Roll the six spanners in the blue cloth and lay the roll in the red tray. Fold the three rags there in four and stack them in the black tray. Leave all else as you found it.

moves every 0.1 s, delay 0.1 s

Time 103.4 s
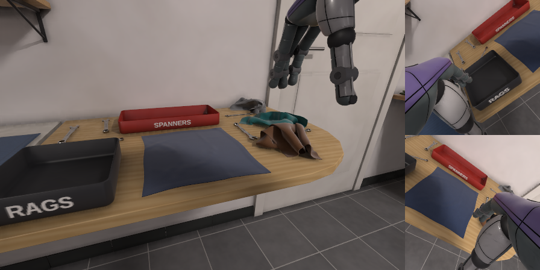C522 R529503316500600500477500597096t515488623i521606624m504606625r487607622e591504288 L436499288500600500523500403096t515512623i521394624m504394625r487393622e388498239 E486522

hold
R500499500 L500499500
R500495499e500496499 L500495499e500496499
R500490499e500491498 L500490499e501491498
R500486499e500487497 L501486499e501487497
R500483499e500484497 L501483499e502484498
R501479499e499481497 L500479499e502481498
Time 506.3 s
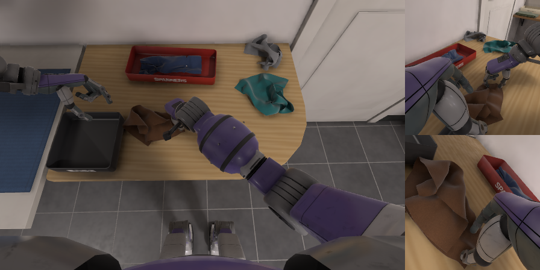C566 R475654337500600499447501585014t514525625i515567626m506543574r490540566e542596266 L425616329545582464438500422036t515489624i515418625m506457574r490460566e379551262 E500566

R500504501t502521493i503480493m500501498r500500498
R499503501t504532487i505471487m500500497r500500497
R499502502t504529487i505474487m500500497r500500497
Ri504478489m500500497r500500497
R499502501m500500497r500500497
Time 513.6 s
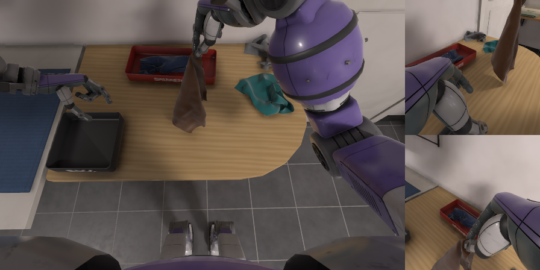C566 R495577342465593488469500595000t515539624i517553624m506545563r490543556e562582287 L425616329545582464438500422036t515489624i515418625m506457574r490460566e379550261 E500566

hold
hold
hold
hold
hold
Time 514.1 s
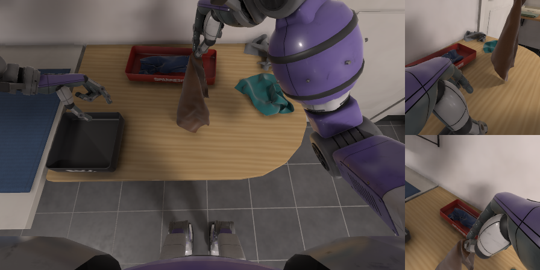C566 R495577342465593488469500595000t515539624i517553624m506545563r490543556e562582287 L425616329545582464438500422036t515489624i515418625m506457574r490460566e379550261 E500566

hold
hold
hold
hold
hold
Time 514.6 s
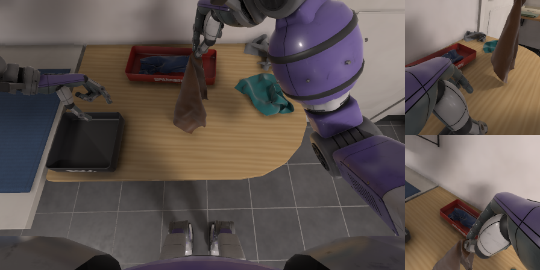C566 R495577342465593488469500595000t515539624i517553624m506545563r490543556e562582287 L425616329545582464438500422036t515489624i515418625m506457574r490460566e379550261 E500566

hold
hold
hold
hold
hold
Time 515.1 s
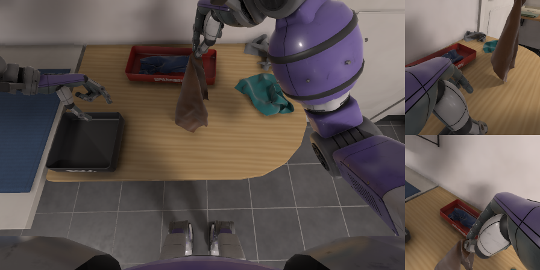C566 R495577342465593488469500595000t515539624i517553624m506545563r490543556e562582287 L425616329545582464438500422036t515489624i515418625m506457574r490460566e379550261 E500566

hold
hold
hold
hold
hold
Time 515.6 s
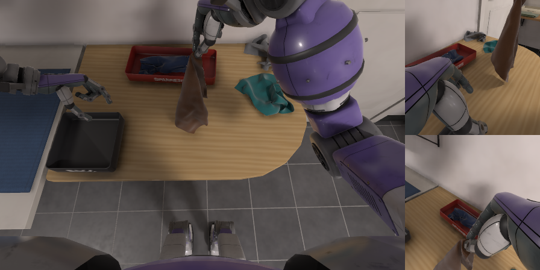C566 R495577342465593488469500595000t515539624i517553624m506545563r490543556e562582287 L425616329545582464438500422036t515489624i515418625m506457574r490460566e379550261 E500566

hold
hold
hold
hold
hold
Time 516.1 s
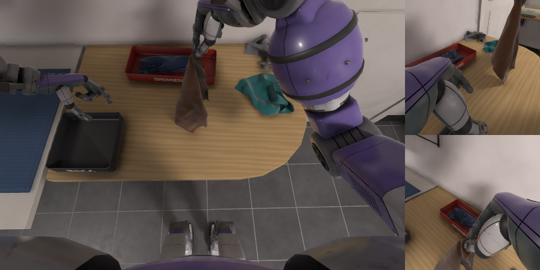C566 R495577342465593488469500595000t515539624i517553624m506545563r490543556e562582287 L425616329545582464438500422036t515489624i515418625m506457574r490460566e379550261 E500566

hold
hold
hold
hold
hold
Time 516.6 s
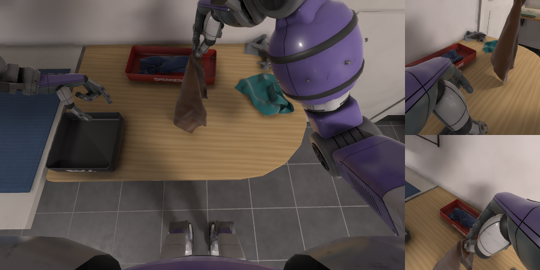C566 R495577342465593488469500595000t515539624i517553624m506545563r490543556e562582287 L425616329545582464438500422036t515489624i515418625m506457574r490460566e379550261 E500566

hold
hold
hold
hold
hold
